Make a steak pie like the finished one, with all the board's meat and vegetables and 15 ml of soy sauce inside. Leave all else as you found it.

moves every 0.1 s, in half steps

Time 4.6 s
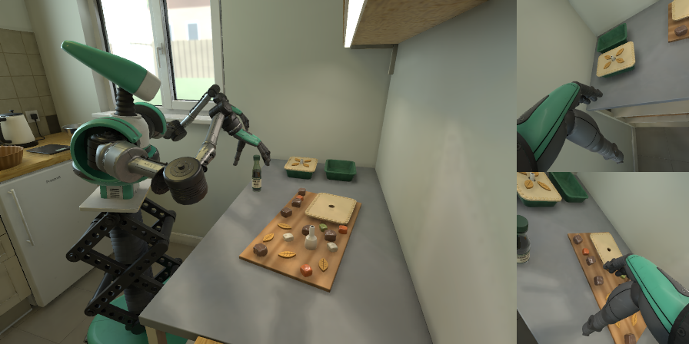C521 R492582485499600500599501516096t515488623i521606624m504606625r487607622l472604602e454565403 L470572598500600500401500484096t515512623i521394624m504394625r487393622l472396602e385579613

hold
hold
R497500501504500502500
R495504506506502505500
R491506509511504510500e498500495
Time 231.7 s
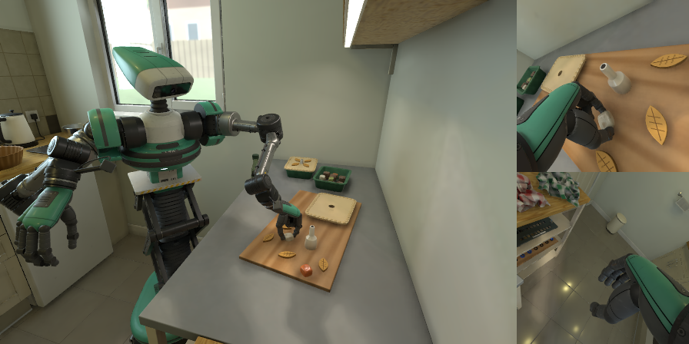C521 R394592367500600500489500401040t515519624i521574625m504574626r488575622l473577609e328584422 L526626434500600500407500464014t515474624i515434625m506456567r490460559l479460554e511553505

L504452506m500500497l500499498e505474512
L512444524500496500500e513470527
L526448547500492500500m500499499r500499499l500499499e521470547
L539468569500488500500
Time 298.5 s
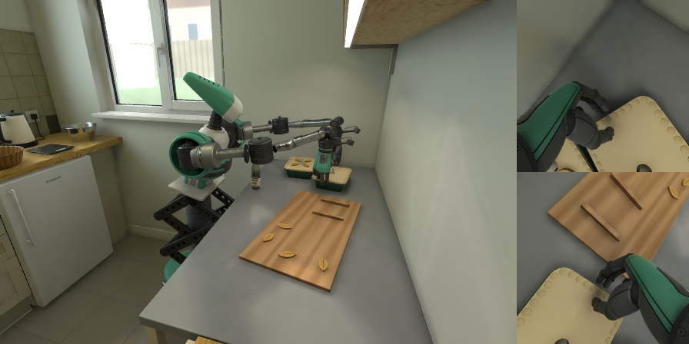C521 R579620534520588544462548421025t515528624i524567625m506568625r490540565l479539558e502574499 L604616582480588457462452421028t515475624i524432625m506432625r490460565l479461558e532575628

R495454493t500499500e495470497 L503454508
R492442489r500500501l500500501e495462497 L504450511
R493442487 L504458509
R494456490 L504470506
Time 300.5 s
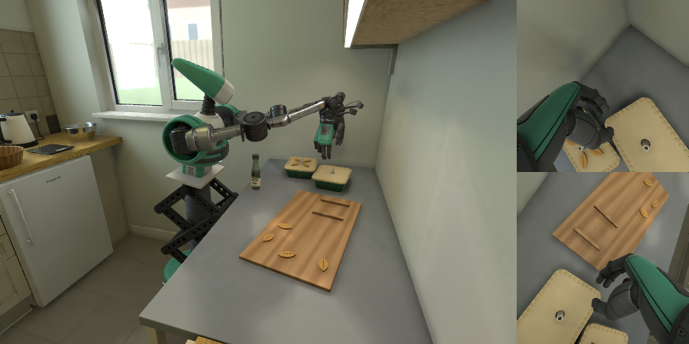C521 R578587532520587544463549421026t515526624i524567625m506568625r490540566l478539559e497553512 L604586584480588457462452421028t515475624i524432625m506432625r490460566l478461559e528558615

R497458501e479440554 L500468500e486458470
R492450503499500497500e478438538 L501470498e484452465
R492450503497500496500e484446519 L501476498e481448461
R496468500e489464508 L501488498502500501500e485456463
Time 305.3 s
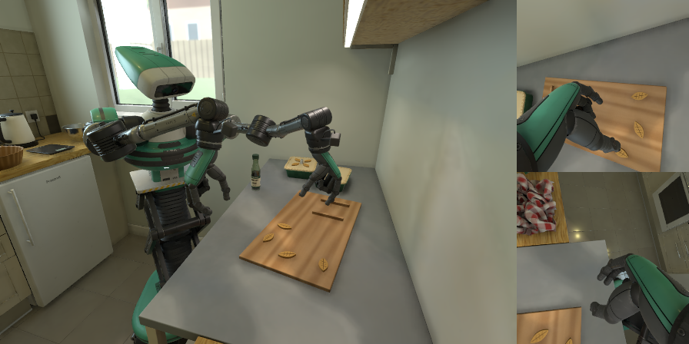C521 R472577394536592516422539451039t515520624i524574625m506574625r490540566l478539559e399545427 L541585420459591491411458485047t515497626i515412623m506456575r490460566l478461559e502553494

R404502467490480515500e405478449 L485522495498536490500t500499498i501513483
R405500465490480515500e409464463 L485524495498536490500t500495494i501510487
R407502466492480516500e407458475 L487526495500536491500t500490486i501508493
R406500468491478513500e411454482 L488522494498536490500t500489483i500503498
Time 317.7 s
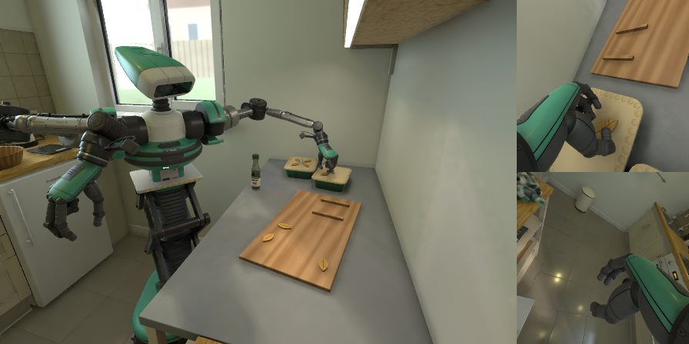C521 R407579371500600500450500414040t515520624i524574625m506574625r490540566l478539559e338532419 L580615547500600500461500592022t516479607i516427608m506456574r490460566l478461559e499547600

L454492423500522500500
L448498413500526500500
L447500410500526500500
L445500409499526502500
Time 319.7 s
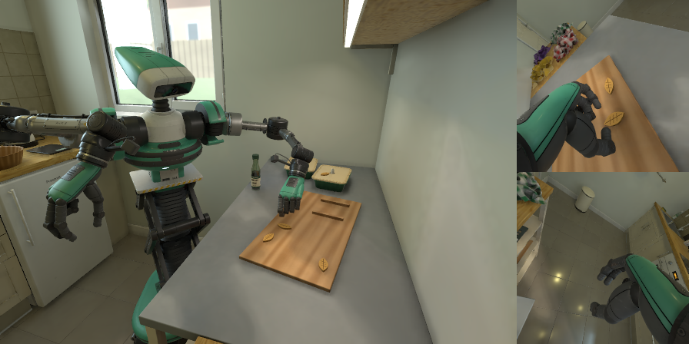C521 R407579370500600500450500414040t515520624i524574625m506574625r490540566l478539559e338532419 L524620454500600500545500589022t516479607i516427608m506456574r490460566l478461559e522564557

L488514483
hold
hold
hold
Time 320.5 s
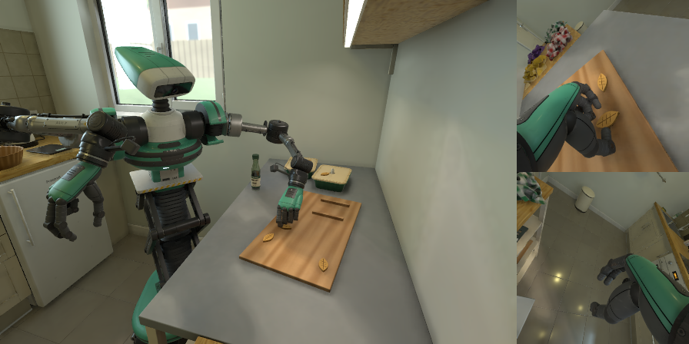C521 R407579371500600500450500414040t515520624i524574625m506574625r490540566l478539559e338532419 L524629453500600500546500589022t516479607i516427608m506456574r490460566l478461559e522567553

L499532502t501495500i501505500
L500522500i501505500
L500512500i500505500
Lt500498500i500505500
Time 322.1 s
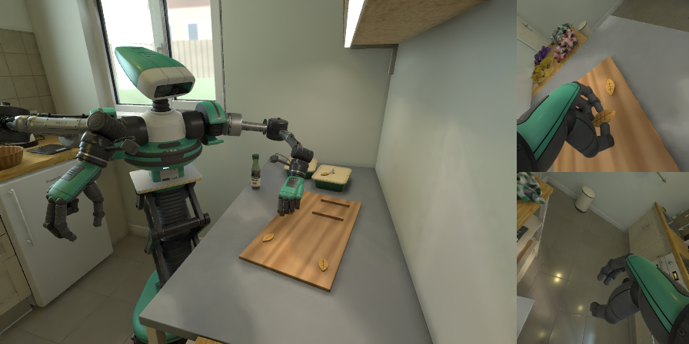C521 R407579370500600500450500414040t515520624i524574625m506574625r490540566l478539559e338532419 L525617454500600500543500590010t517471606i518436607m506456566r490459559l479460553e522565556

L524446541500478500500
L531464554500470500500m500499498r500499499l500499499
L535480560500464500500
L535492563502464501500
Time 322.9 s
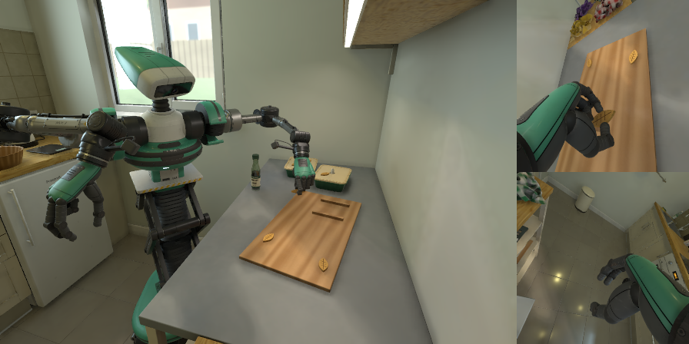C521 R407579371500600500450500414040t515520624i524574625m506574625r490540566l478539559e338532419 L540610480500600500493500600010t518471606i518437608m506455564r490459558l478459552e514554582

L536502565502462501500
L536500565502464501500e468484545
L537500564500464500500
L539500565500464500500
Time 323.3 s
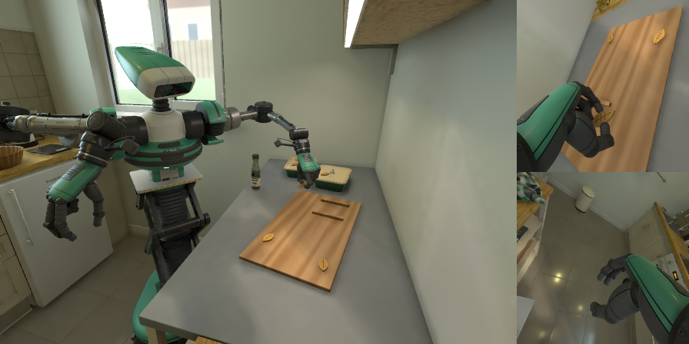C521 R407579371500600500450500414040t515520624i524574625m506574625r490540566l478539559e338532419 L548610494500600500465500594010t518471606i518437608m506455564r490459558l478459552e507550592

L537502568501464498500
L539502569501464498500
L539500569500464500500
L541500570502462501500
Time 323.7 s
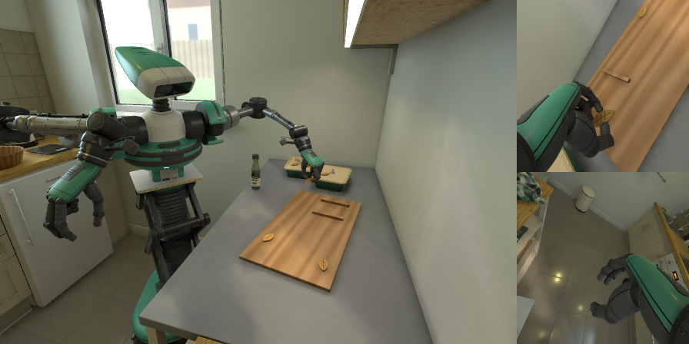C521 R407579371500600500450500414040t515520624i524574625m506574625r490540566l478539559e338532419 L557611510500600500441500580010t518471606i518437608m506455564r490459558l478459552e500546599

L541502570502462501500e473492522
L542502573501464498500
L542500573501464498500
L543500575500464500500
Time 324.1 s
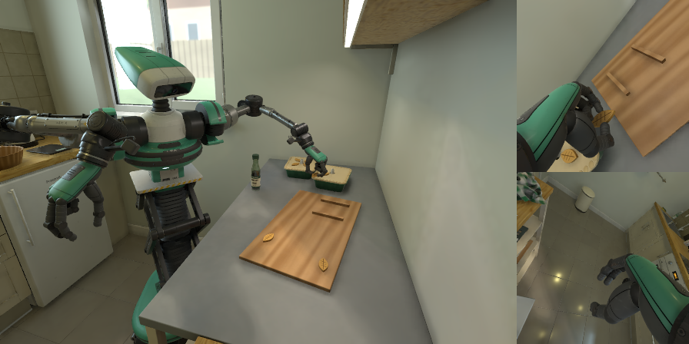C521 R407579371500600500450500414040t515520624i524574625m506574625r490540566l478539559e338532419 L566611525500600500421500561010t518471606i518437608m506455564r490459558l478459552e494543603

L544500576500464500500
L544500576502464501500
L544502576503462499500
L545502579501462498500e493500505
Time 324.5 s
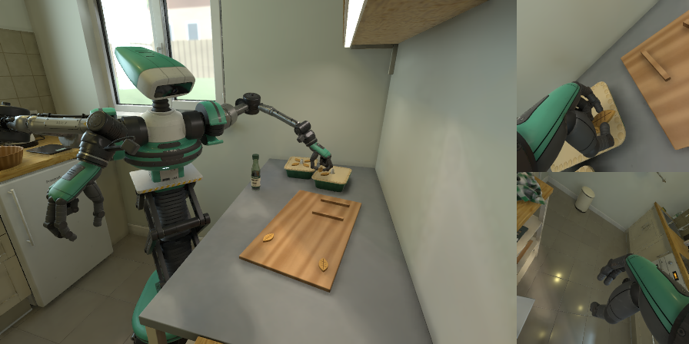C521 R407579371500600500450500414040t515520624i524574625m506574625r490540566l478539559e338532419 L575612542500600500407500536010t518471606i518437608m506455564r490459558l478459552e491541605

L545502579500464500500e496504504
L544500576500464500500e499502502
L540504572503464499500
L535506563501464498500
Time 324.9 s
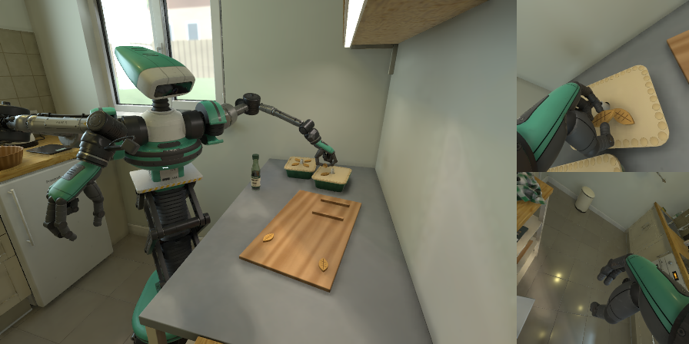C521 R407579371500600500450500414040t515520624i524574625m506574625r490540566l478539559e338532419 L585612559500600500400500509010t518471606i518437608m506455564r490459558l478459552e491541605

L531508554501464498500
L526510542500464500500
L519512532502468501500
L513510522503476499500
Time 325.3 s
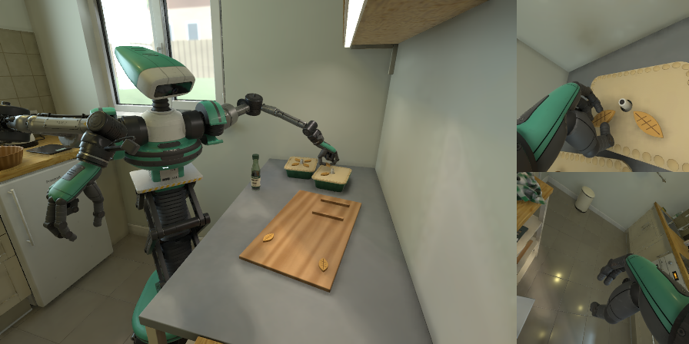C521 R407579371500600500450500414040t515520624i524574625m506574625r490540566l478539559e338532419 L590615568500600500401500484010t518471606i518437608m506455564r490459558l478459552e493542603

L507508513501482498500
hold
hold
hold
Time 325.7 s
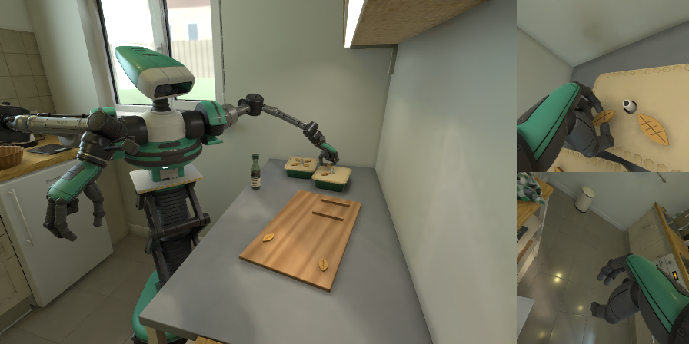C521 R407579371500600500450500414040t515520624i524574625m506574625r490540566l478539559e338532419 L590615569500600500402500478010t518471606i518437608m506455564r490459558l478459552e494542603

L500500500
L500502500t500499500i501504498r500499499
L504510497
L507520495
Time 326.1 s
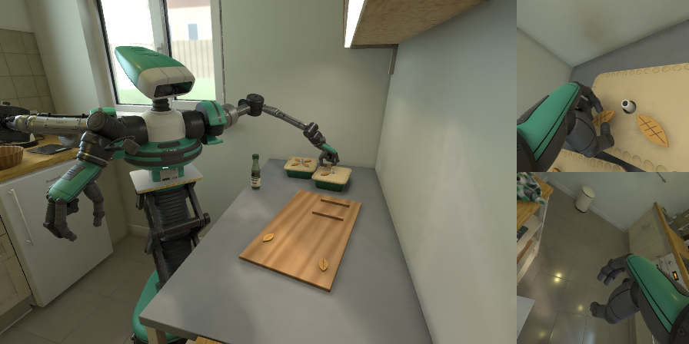C521 R407579371500600500450500414040t515520624i524574625m506574625r490540566l478539559e338532419 L591617568500600500402500479010t518471607i518437607m506455564r490458557l478459552e495542602

L506522496
L503518499i500503498
L500510500t500500499i500501500
Lt500501500i500499500
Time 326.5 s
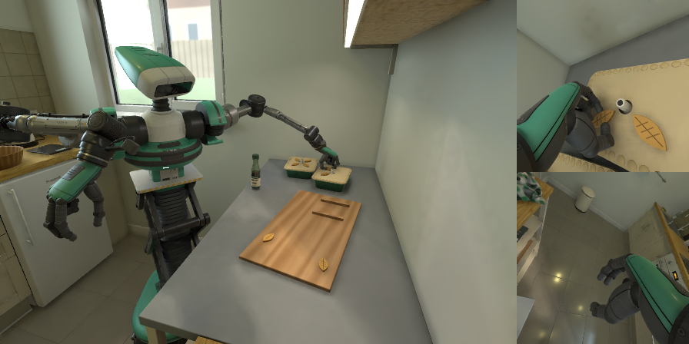C521 R407579371500600500450500414040t515520624i524574625m506574625r490540566l478539559e338532419 L592621568500600500402500479010t518471607i518437608m506455564r490458557l478459552e497543601

Lt500502500i500499500
Lt500502500i500498500
Lt500503500i500497500
Lt499506500i499494500m500500502r500501501l500501501
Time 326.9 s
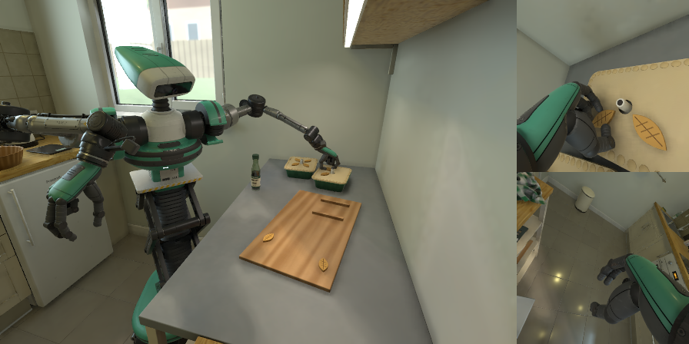C521 R407579371500600500450500414040t515520624i524574625m506574625r490540566l478539559e338532419 L592621568500600500402500479015t518474607i518434608m506455564r490458557l478459552e497543601

Lt499505500i499494500m500501505r500501502l500501504
Lt499502500m500501507r500502506
Lm500501507r500501506
Lm500500505l500500502
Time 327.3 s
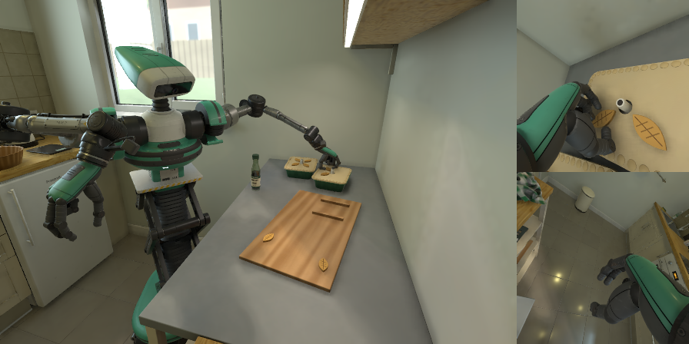C521 R407579371500600500450500414040t515520624i524574625m506574625r490540566l478539559e338532419 L592620568500600500402500479020t517478607i517429608m506457572r490460563l478460556e497543601

hold
Lr500500502l500500502
Lm500500501
hold
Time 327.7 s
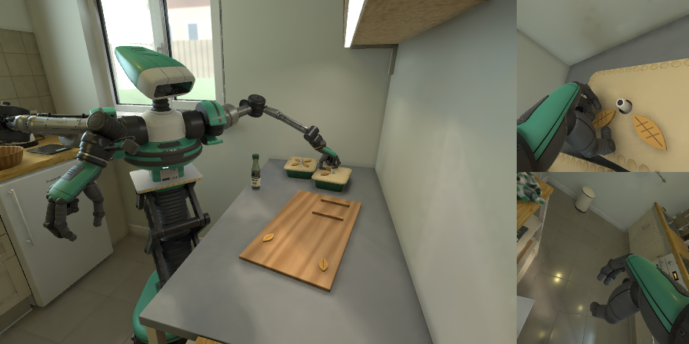C521 R407579371500600500450500414040t515520624i524574625m506574625r490540566l478539559e338532419 L592620568500600500402500479020t517478607i517429608m506457574r490460565l478460558e497543601

L500496500l501501502
L500478500
L499460497t500502500i500498500l501501501
L490454484500502500500
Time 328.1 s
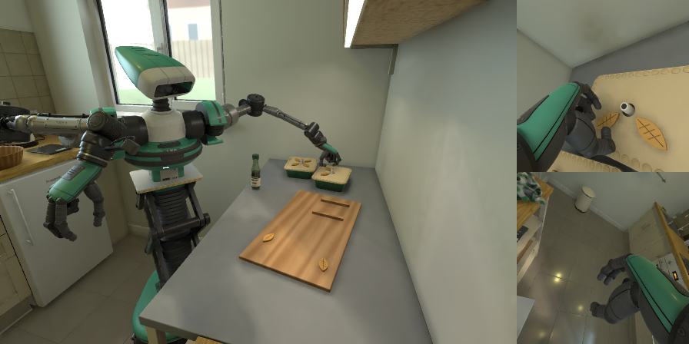C521 R407579371500600500450500414040t515520624i524574625m506574625r490540566l478539559e338532419 L591615567500600500402500479021t517478607i517428608m506457574r490460566l479461560e496543602

L477462466502506501500
L463478441504514500500e493500505
L450494421506518501500
L446500412506518501500
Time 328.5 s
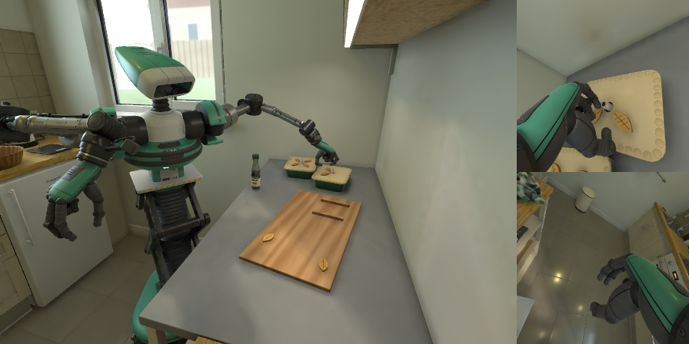C521 R407579371500600500450500414040t515520624i524574625m506574625r490540566l478539559e338532419 L582611553500600504401501489023t517479607i517427608m506457574r490460566l479461560e494542603

L444500411506520501500
L444502411506520501500
L444502411506520501500
L444502411506520501500
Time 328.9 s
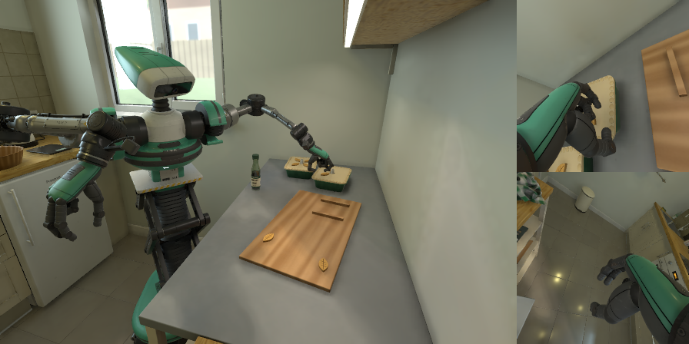C521 R407579371500600500450500414040t515520624i524574625m506574625r490540566l478539559e338532419 L570611534502600509400501504023t517479607i517427608m506457574r490460566l479461560e497542600

L444500411504518500500
L444500411504518500500
L444502411506518501500
L444502411506518501500
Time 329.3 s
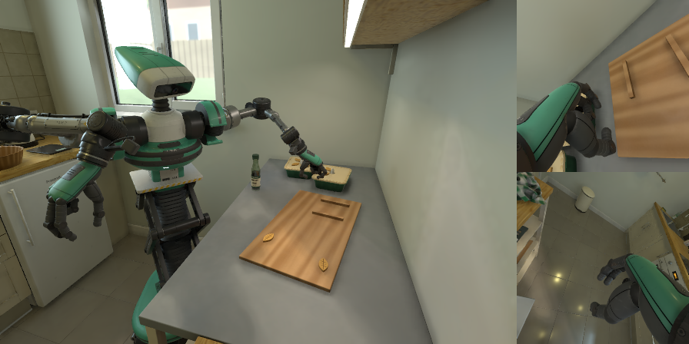C521 R407579371500600500450500414040t515520624i524574625m506574625r490540566l478539559e338532419 L558611515503599513402501518023t517479607i517427608m506457574r490460566l479461560e504546594

L444500411504518500500
L444500411504518500500
L444502411505518498500
L443502413505518498500
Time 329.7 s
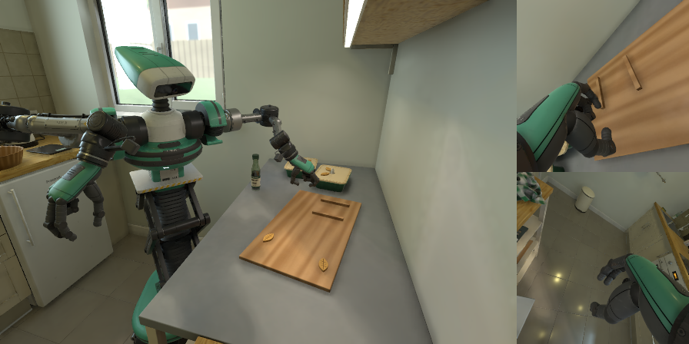C521 R407579371500600500450500414040t515520624i524574625m506574625r490540566l478539559e338532419 L546612495506598516405501531023t517479607i517427608m506457574r490460566l479461560e513553582

L443502413504516500500
L444500411505516498500
L444500411504516497500e526536412
L444500411504516497500
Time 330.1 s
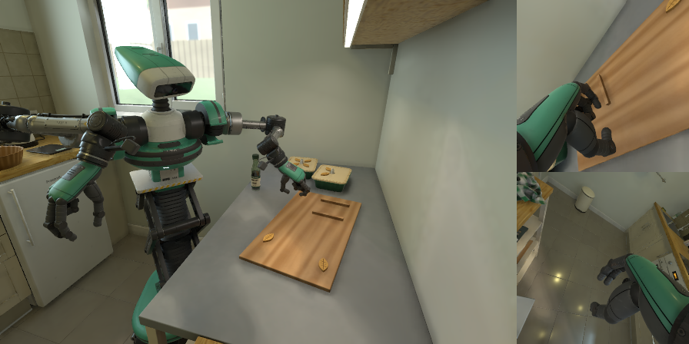C521 R407579371500600500450500414040t515520624i524574625m506574625r490540566l478539559e338532419 L534612476510598519409501542023t517479607i517427608m506457574r490460566l479461560e520563565

L446500412504516497500
L443502413505516498500
L443502413504516497500
L443506413504516497500e493520407
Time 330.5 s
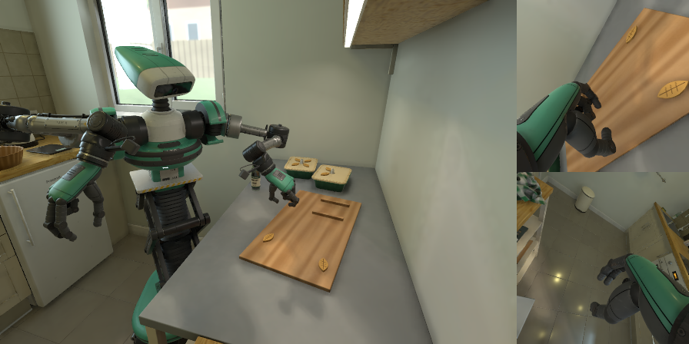C521 R407579371500600500450500414040t515520624i524574625m506574625r490540566l478539559e338532419 L522612457514597521415500553023t517479607i517427608m506457574r490460566l479461560e522570543

L447512415504518497500e488514409
L449522420504518497500
L455532430504518497500
L465532449503514499500
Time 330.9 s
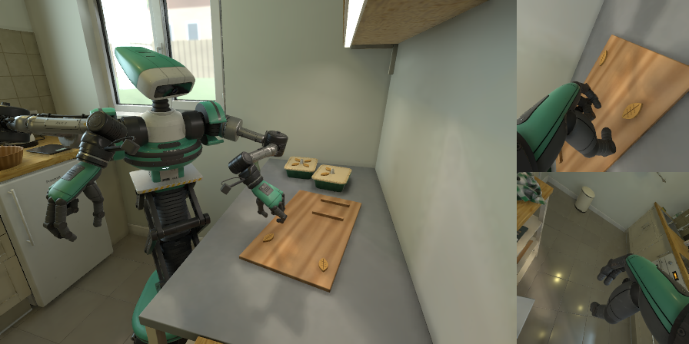C521 R407579370500600500450500414040t515520624i524574625m506574625r490540566l478539559e338532419 L512618440518596523423500563023t517479607i517427608m506457574r490460566l479461560e518574525

L478524469501510498500
L489514486
hold
L500500500
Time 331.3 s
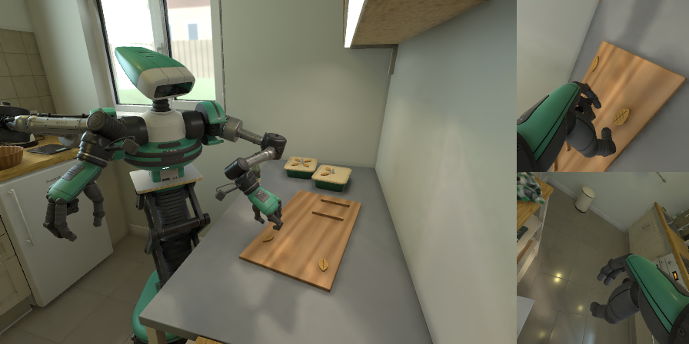C521 R407579371500600500450500414040t515520624i524574625m506574625r490540566l478539559e338532419 L510620437520595522425500566023t517479607i517427608m506457574r490460566l479461560e516576521

hold
L500502500
L498520499
L497540496
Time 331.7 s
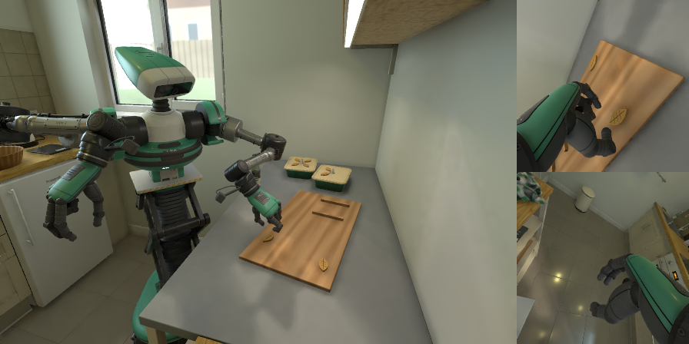C521 R407579371500600500450500414040t515520624i524574625m506574625r490540566l478539559e338532419 L509624437519596522424500566023t517479607i517427608m506457574r490460566l479461560e516576521

L497546496
L499544497t500497500i500503500
L498534499t500494500i500505500
L497522501e498500499
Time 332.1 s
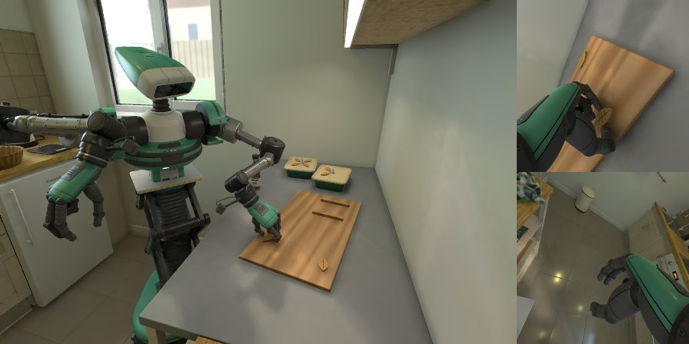C521 R407579371500600500450500414040t515520624i524574625m506574625r490540566l478539559e338532419 L509632436520595522425500566017t517476607i517430607m506457574r490460566l479461560e514580521

L499510502i501505500e500496500
Li500505500
hold
Lt501498500i501504501
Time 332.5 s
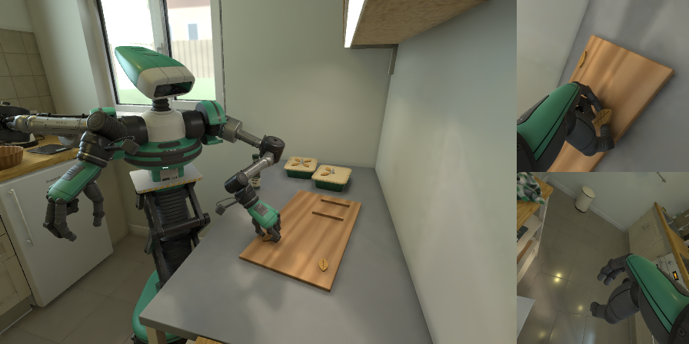C521 R407579371500600500450500414040t515520624i524574625m506574625r490540566l478539559e338532419 L509632436520596522424501565013t517473607i517434607m506457574r490460566l479461560e515579521

Lt500501499i500501500
L499502502t500498498i500502499m500500497r500500498l500500498
L499502502r500500497
Lt501496499i501503499m500500497l501500497
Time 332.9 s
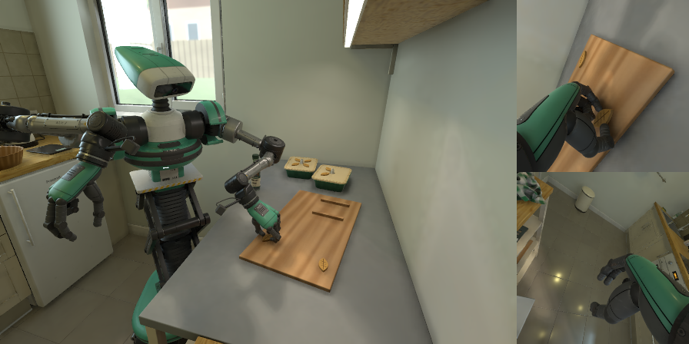C521 R407579371500600500450500414040t515520624i524574625m506574625r490540566l478539559e338532419 L509632436520596522424500566012t517472605i518435606m506456572r491460563l479461558e515579521

L500498500m500500497r500500497
L500492500i501504500m500500497r500500497l501500498
L500482500t500498500i500503500m500500497l500500498
L500464500t500499500i500502500m500500497r499499498
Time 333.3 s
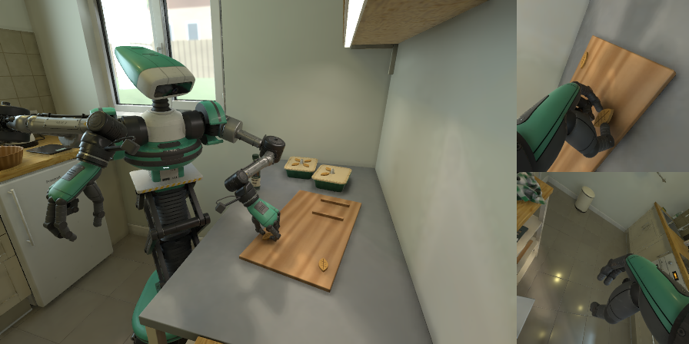C521 R407579371500600500450500414040t515520624i524574625m506574625r490540566l478539559e338532419 L509630436519596522425500566011t517472606i518436607m506456568r491460561l479461555e515579521

L500450500l500499499
L501436503m500499500l500499499
L504428506m500500501r500499500l500499500
L514428516500502500500t500499499i500503499
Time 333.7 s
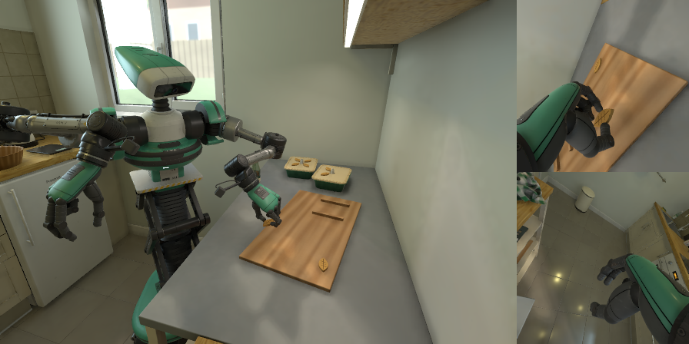C521 R407579371500600500450500414040t515520624i524574625m506574625r490540566l478539559e338532419 L510616437520596522425500566011t518472606i518436607m506456567r490459560l479460554e516575521

L525436531502504501500e519468532
L540452554502506501500e525470562
L553472572500506500500e526474590
L561488583500508500500
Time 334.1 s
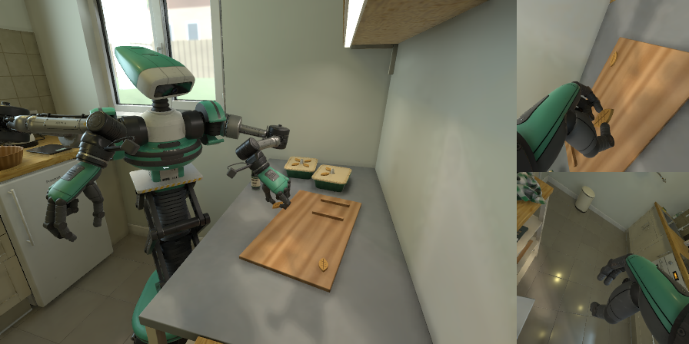C521 R407579371500600500450500414040t515520624i524574625m506574625r490540566l478539559e338532419 L519607450521596521428500569010t518471606i518436607m506456568r490459560l479460555e521569534

L565496584500508500500
L565500584500508500500
L565502584502508501500
L564504586502508501500
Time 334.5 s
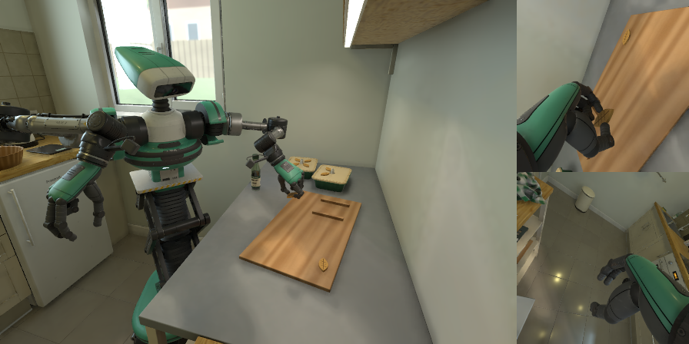C521 R407579371500600500450500414040t515520624i524574625m506574625r490540566l478539559e338532419 L534607468522595520432500574010t518471606i518436607m506456568r490459560l479460555e522564558

L565502584500508500500
L563502584500508500500
L563502584500508500500
L564502586500506500500
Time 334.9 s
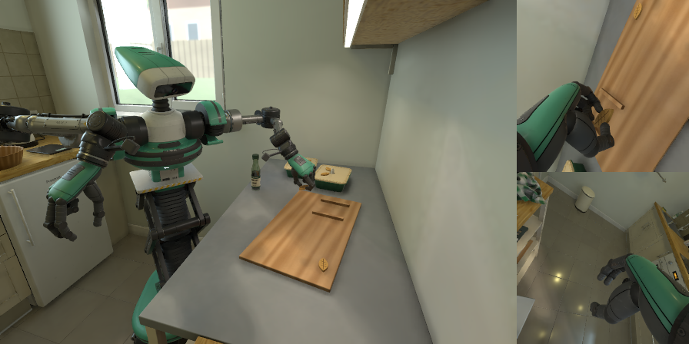C521 R407579371500600500450500414040t515520624i524574625m506574625r490540566l478539559e338532419 L548608487523595519437500578010t518471606i518436607m506456568r490459560l479460555e515555579

L565500584500506500500
L565502584500508500500t499498500i500503499
L565502584500508500500i501504499m500500499l500500499e458476553
L565502584500506500500t500497499r500500499
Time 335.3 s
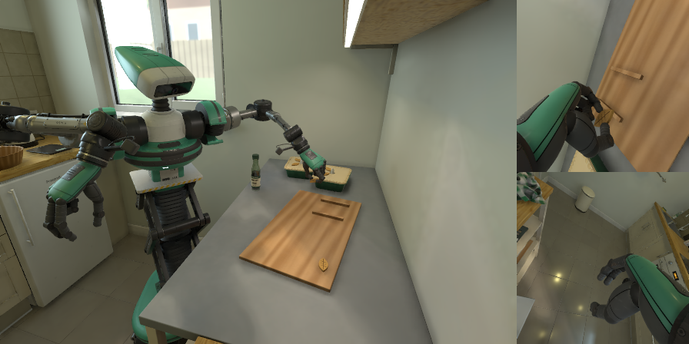C521 R407579371500600500450500414040t515520624i524574625m506574625r490540566l478539559e337532419 L562608505524595518442500581010t517471607i518437607m506456567r490458560l478460554e506548593

L565500584498506499500i501505499m500499498r500499498l500499498
L564502586500508500500t500496498m500499498
L565502584500508500500t500497499i501505498
L565502584500506500500m500500499r500500499
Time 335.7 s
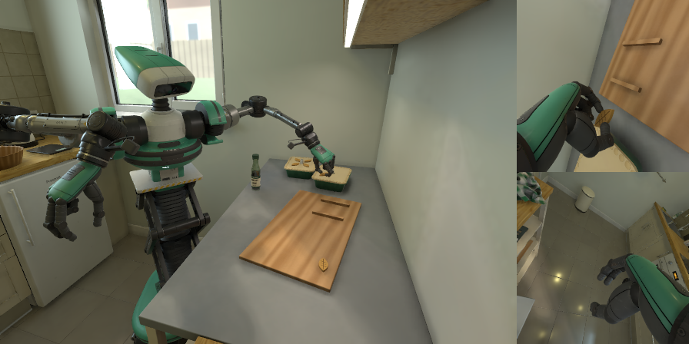C521 R407579371500600500450500414040t515520624i524574625m506574625r490540566l478539559e338532419 L576609524525596516446500584010t517471607i518437608m506455565r490458558l478459553e499544599

L565502584500506500500e487504512
L565502584500506500500e495512506
L565502584501506498500e498516504
L565502584501508498500
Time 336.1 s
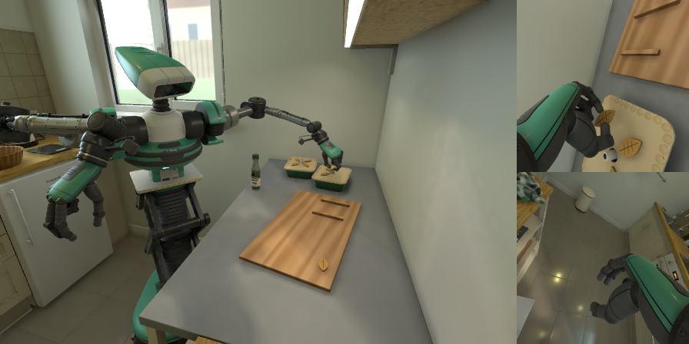C521 R407579371500600500450500414040t515520624i524574625m506574625r490540566l478539559e338532419 L590610542526596515450500586009t517471607i518438608m507456565r490458558l478459553e498546600

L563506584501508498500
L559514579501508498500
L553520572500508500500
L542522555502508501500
